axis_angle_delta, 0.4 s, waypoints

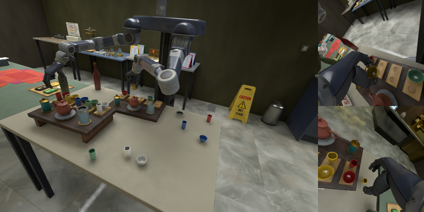R 579 -358 177, 0 0 -100, 100 4 0, 58, tips 15 10 125, 24 83 126, 6 83 126, -10 40 66, -21 39 60. L 185 -71 163, 0 1 -100, 29 96 1, 36, tips 15 -20 124, 24 -71 125, 6 -72 125, -10 -43 56, -22 -42 50. Base. Camera 863 653 560, -71 -51 -49, -62 78 9

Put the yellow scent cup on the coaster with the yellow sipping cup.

right position: 2.8 -3.7 -7.3; rotation: -0.03 -0.01 -1.00 14.7; gripper: 5.7; thumb: 0.0 0.0 0.0; index: 0.0 0.0 0.0; middle: 0.0 0.0 0.0; little: -0.1 0.0 0.0
left position: -3.2 -5.1 -5.6; rotation: -0.04 0.00 -1.00 11.2; gripper: 2.2; thumb: 0.1 -1.4 -0.2; index: -0.2 0.6 -0.1; middle: 0.0 0.8 -0.2; ring: 0.0 0.1 0.0; little: 0.0 0.0 0.0
base: 0.0 0.0 0.0
